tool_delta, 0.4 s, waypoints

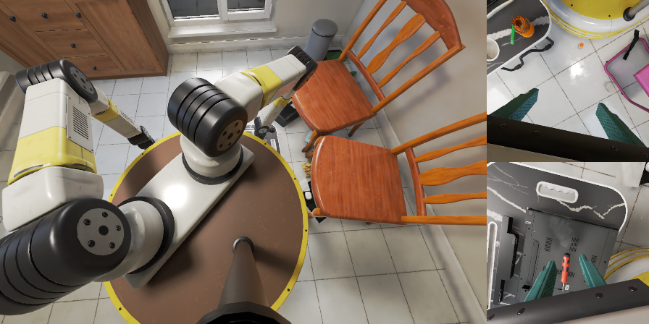R 98 999 496, 0 100 0, 52 0 -85, 44. L -481 911 379, 0 100 0, -64 0 -77, 110. Camera 1375, 0 93 36, 100 0 0

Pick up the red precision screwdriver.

R476497521500500545500 L500500500500500500500
